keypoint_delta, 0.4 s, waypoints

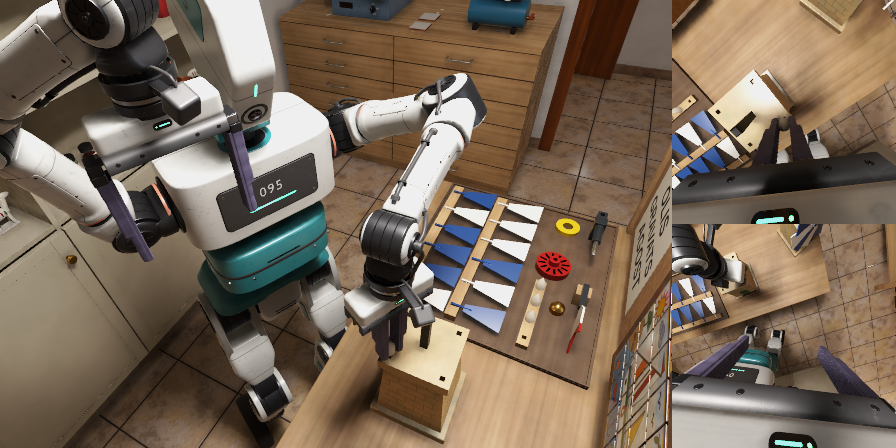R -200 372 403, 0 100 0, -83 0 -56, 128. L 38 669 397, 1 100 0, -84 0 -54, 18. Base. Camera 888, -5 69 72, 100 8 0

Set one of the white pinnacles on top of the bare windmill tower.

L501511501514499508483500489 B500500500
